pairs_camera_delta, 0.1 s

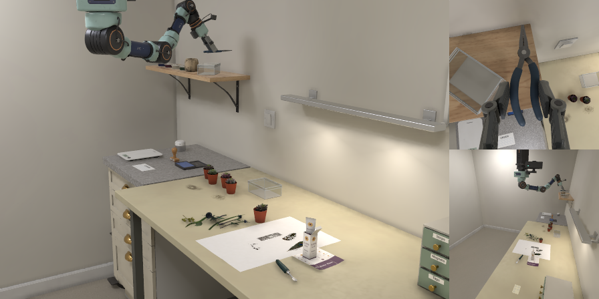R -62 -499 2573, 52 74 41, 39 22 -89, 41. Base. Camera 757, 0 -97 -24

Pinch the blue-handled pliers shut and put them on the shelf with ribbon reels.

position x=+10 y=+23 z=+3 rotation rx=+0.0 ry=-2.1 rz=+0.0 grip=-9 | base forward=+0 left=+0 turn_left=+0.0
